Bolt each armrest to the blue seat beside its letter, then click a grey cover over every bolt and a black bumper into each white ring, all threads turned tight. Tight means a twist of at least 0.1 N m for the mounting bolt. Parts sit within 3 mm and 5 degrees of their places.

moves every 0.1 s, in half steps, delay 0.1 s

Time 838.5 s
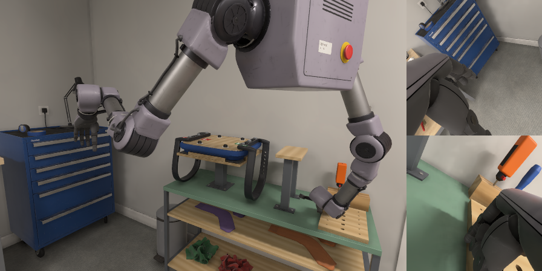C509 R649634502519594529566466567000t521544580i520547625m505543575r489540566l473538560e636532425 L390546466500600500554500416096t515512623i526395624m505394625r484394622l460398603e457523391

hold
hold
hold
hold
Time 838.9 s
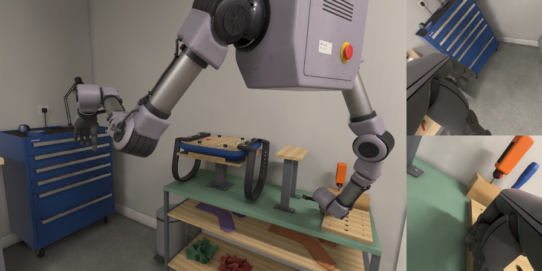C509 R651634500519594529566466567000t521544580i520547625m505543575r489540566l473538560e637532425 L391546466500600500554500416096t515512623i526395624m505394625r484394622l460398603e457523391

R497490503
R492478505
R491456501
R492434493
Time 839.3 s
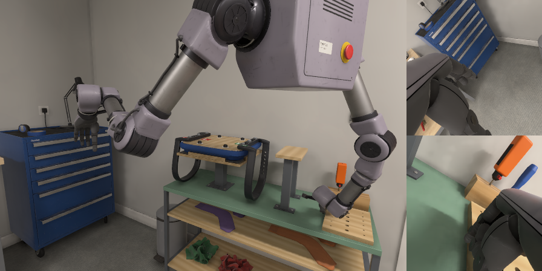C509 R650631501519594529566466567000t521544580i520547625m505543575r489540566l473538560e639531422 L391547466500600500554500416096t515512623i526395624m505394625r484394622l460398603e457523391

R486422480
R477420470
R473422464
R474430467
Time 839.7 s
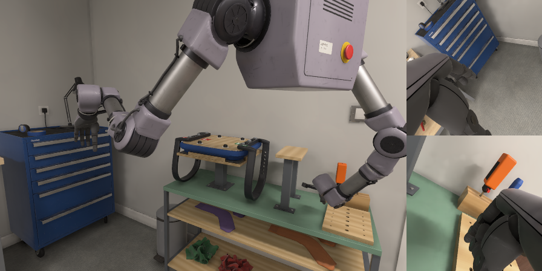C509 R646615496519594528566466568000t521544580i520547625m505543575r489540566l473538560e646523410 L391547466500600500554500416096t515512623i526395624m505394625r484394622l460398603e457523391

R480446473500500500500
R486462482
R493480491
hold
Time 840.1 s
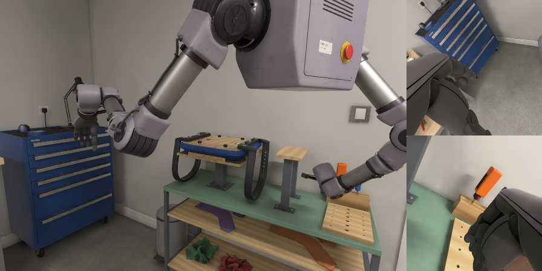C509 R643604491519594528566467568000t521544580i520547625m505543575r489540566l473538560e647519403 L391547466500600500554500416096t515512623i526395624m505394625r484394622l460398603e457523391

hold
hold
hold
hold
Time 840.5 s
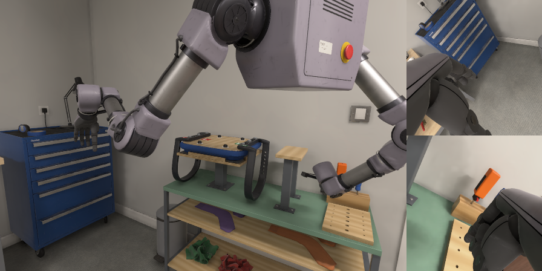C509 R643604491519594528566466568000t521544580i520548625m505543575r489540566l473538560e647519403 L391547466500600500554500416096t515512623i526395624m505394625r484394622l460398603e457523391

hold
hold
hold
hold
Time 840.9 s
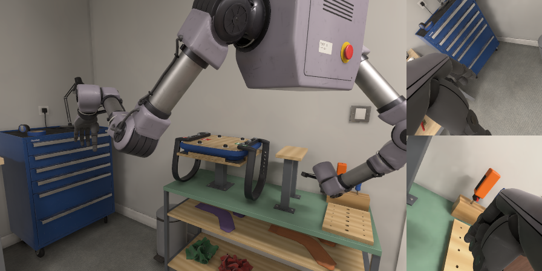C509 R643604491519594528566466568000t521544580i520548625m505543575r489540566l473538560e647519403 L391547466500600500554500416096t515512623i526395624m505394625r484394622l460398603e457523391

done
